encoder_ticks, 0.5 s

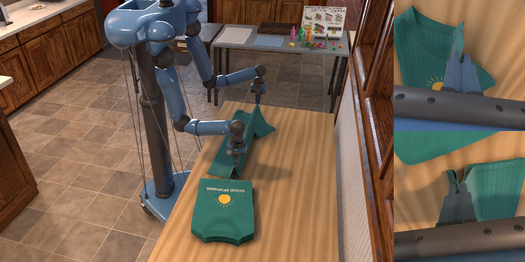R joints 12 6 103 0 -109 -101, 460 -296 920, 0 1 -100, -100 1 0, 4. L joints 18 10 98 0 -108 -109, 474 340 921, 0 0 -100, 100 -2 0, 5. Torso joints 770. Base. Camera 686 -1541 2034, -27 77 -58, 95 30 -4
2186,2118,3214,2052,811,896,4,2248,2162,3159,2049,824,813,5,770,0,0,2048

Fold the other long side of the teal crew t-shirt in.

2192,2094,3287,2051,760,890,0,2259,2139,3232,2048,771,802,6,770,0,0,2048
